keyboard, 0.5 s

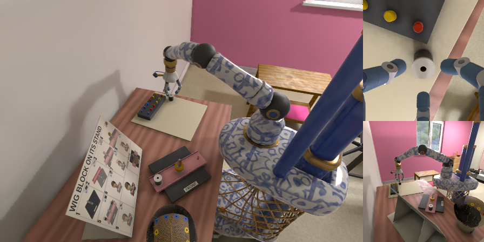R -50 748 990, 0 100 0, 52 0 85, 49, tips 0 -32 146, 28 16 146, -28 16 146. Base. Camera 823, 2 71 70, 100 -2 0

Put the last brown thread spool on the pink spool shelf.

> f18
